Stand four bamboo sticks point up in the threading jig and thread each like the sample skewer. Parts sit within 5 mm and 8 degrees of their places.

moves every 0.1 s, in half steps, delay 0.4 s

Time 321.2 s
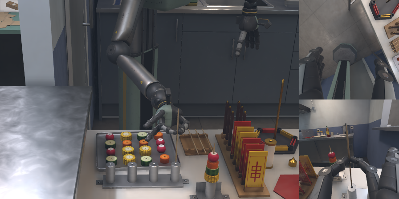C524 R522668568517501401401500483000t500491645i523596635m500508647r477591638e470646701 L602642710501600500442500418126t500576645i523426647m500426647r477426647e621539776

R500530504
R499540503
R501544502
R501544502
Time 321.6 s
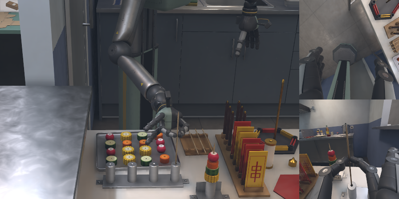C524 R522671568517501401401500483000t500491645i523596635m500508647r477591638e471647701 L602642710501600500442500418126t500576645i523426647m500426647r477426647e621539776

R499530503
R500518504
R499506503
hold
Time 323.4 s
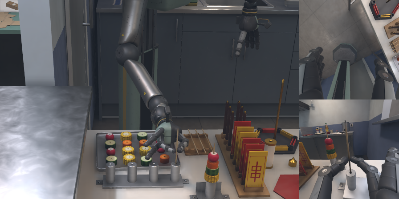C524 R522683569516503401401500484003t500489646i523596635m500510647r477591638e475648701 L602642710500600500442500418126t500576645i523426647m500426647r477426647e621539776

R499444562538500507500e449484514
R513468562541500508500i500503498r500503497e473490503
R524496564545502508500t500502500i500506495m500497499e504502498
R536522565547504507500m500495498r500501499e532514499
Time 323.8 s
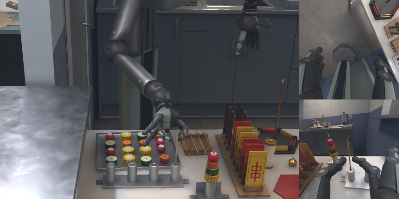C524 R521671579515526405401500485015t500483645i523597634m500516647r477599632e461646707 L602642710501600500442500418126t500576645i523426647m500426647r477426647e621539776

R544540564548504509500t500505498i500502498m500491496r500497503e554522498
R549550566551502510500t500499500i500502498m500501500r500501500e574528500
R549554566550502508500t500503499i500500499m500497499r500499501
R549556566550504508500t500499501i500502499m500503502r500501499
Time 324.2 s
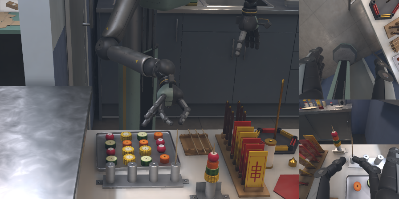C524 R525670593511556418401500486012t500484645i523601631m500513646r477602629e459645708 L602642710501600500442500418126t500576645i523426647m500426647r477426647e621539776

R548554562551504510500t500501500i500501500m500499500
R543550553551502510500t500505498i500497503m500493497r500499500
R534546542551504510500t500500501i500500501m500502501r500504496
R524542529549504511500i500501499r500504496
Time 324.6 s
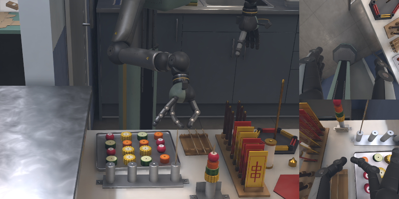C524 R535682606506580440401499488007t500486644i523601630m500510645r477601631e476651709 L602642710501600500442500418126t500576645i523426647m500426647r477426647e621539776

R511534515546502510500i500503497r500505496
R504522505536502506500r500502498
R501512502524502505500r500503497
R498506501512502503500r500504497
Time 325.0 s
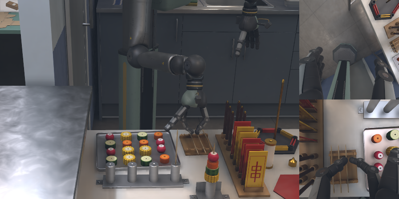C524 R543693617498597474401495489004t500487644i523600631m500509645r477598633e497651705 L602642710501600500442500418126t500576645i523426647m500426647r477426647e621539776

R498502501505500502500r500503498
R499498503r500504497
hold
hold
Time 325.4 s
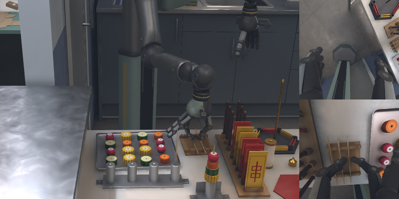C524 R545698618494600498401494489010t500486645i523603629m500513646r477599633e505648699 L602642710501600500442500418126t500576645i523426647m500426647r477426647e621539776

hold
hold
hold
hold
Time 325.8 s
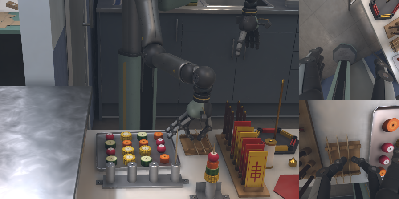C524 R544699618493600499401493489010t500486645i523603629m500513646r477602629e506648699 L602642710501600500442500418126t500576645i523426647m500426647r477426647e621539776

R498508510
R495518518500502500500
R495524522
R496524520
R498520516
R499512512
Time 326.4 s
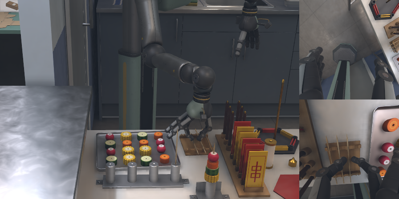C524 R544700619493600500401493489010t500486645i523603629m500513646r477603629e505649700 L602642710501600500442500418126t500576645i523426647m500426647r477426647e621539776

hold
R500500504
Rt500503500m500499500
Rt500506500m500495500
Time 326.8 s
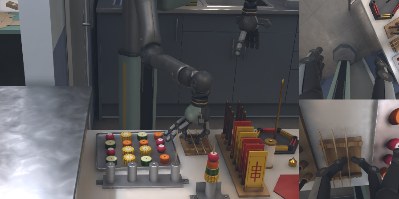C524 R543706623493600500401493490010t500486645i523603629m500513646r477603629e504650703 L602642710501600500442500418126t500576645i523426647m500426647r477426647e621539776

hold
Rt500506500m500495500
Rt500501500m500495500
Rt500503498i500498502m500495498r500498501
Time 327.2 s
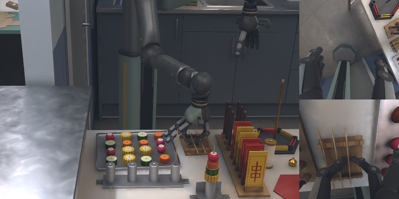C524 R543706623493600500401493490006t500488645i523603629m500512647r477603629e504650703 L602642710501600500442500418126t500576645i523426647m500426647r477426647e621539776

Rt500504498i500495505r500494505
Rt500506498i500494505m500493497r500494505
Ri500494505
Rr500495504
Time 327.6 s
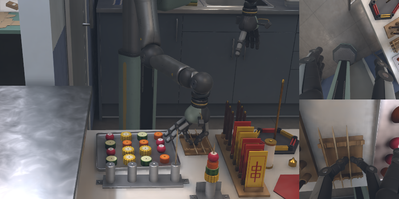C524 R543706623493600500401493490001t500490645i523602630m500508647r477601630e504650703 L602642710501600500442500418126t500576645i523426647m500426647r477426647e621539776

R501496502i500496503r500495504
R501492502500498500500
R499484503
R499474503495498498500i500498501r500498501
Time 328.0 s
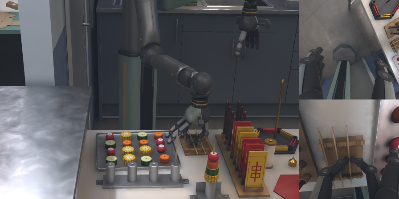C524 R543706623493600500401493490000t500491645i523596635m500509647r477595635e504650703 L602642710501600500442500418126t500576645i523426647m500426647r477426647e621539776

R496456502483498497500
R493444499473498494500i500498501
R483436486465498491500
R471438474458498490500
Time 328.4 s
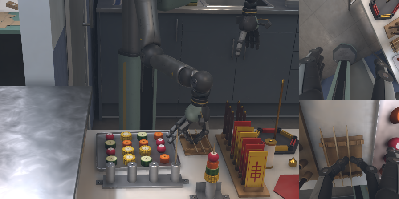C524 R544702623494600497401494488000t500491645i523592637m500509647r477591638e503650703 L602642710500600500442500418126t500576645i523426647m500426647r477426647e621539776

R461446463454498490500
R453452453452496491500
R449456446452496491500e417494515
R449458444452496491500
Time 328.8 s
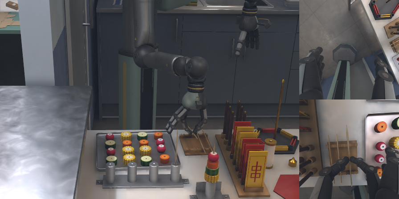C524 R539689618500595469401496488000t500491645i523591638m500509647r477591638e493653709 L602642710500600500442500418126t500576645i523426647m500426647r477426647e621539776

R446460443451496489500
R447460445449498490500e413476506
R446460443449498490500e419474501
R446460443450498492500e441478505
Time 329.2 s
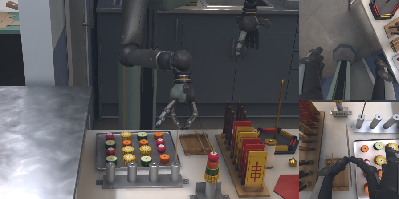C524 R529681606506581441401498487000t500491645i523591638m500509647r477591638e475652713 L602642710501600500442500418126t500576645i523426647m500426647r477426647e621539776

R448460442450498492500e461484506
R448460442450498492500
R452464442452498491500
R455468439452498491500
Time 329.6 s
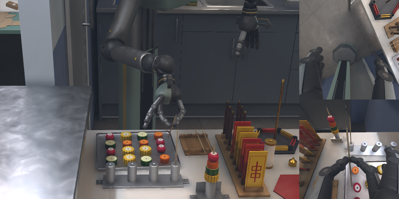C524 R516671591513549414401500485000t500491645i523591638m500509647r477591638e459647715 L602642710501600500442500418126t500576645i523426647m500426647r477426647e621539776

R468476438457498493500
R481486443467498495500e525500458
R493494455479500496500e526500460
R500500470486500498500
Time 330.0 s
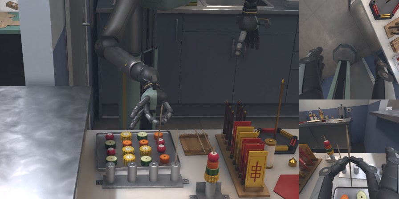C524 R506663577516516403401500483000t500491645i523591638m500509647r477591638e456646715 L602642710501600500442500418126t500576645i523426647m500426647r477426647e621539776

R502500484
R500498496497500499500
hold
hold
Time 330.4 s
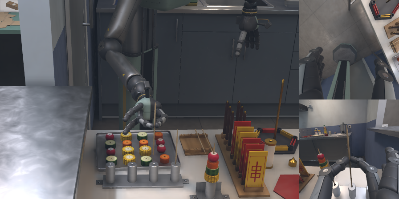C524 R505663567517501402402499483000t500491645i523591638m500509647r477591638e461646707 L602642710501600500442500418126t500576645i523426647m500426647r477426647e621539776

hold
hold
hold
hold
hold
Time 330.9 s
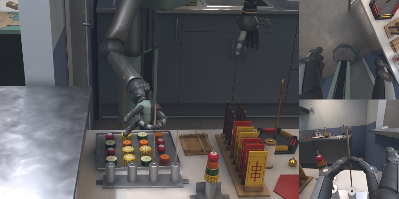C524 R505663567517500402402500483000t500491645i523591638m500509647r477591638e462646706 L602642710501600500442500418126t500576645i523426647m500426647r477426647e621539776

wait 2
R499506503
R502514504
R502516504
R500514504497502499500
R499512503
R501510502500500500500
